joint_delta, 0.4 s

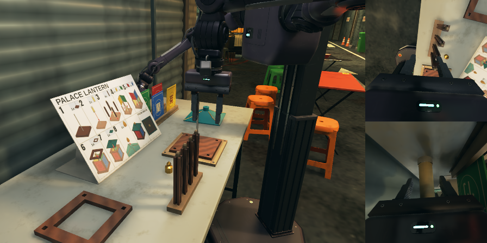R joints 53 54 -87 49 -20 40 49, 606 -385 849, 49 58 -65, -76 65 0, 64. L joints 114 68 -117 110 -83 7 10, 435 339 1056, 0 0 -100, 87 -50 0, 50. Torso joints 824. Base. Camera 649 930 1295, -23 -90 -37, -97 24 2

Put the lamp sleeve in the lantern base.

R502498498497498504499446 B500500500
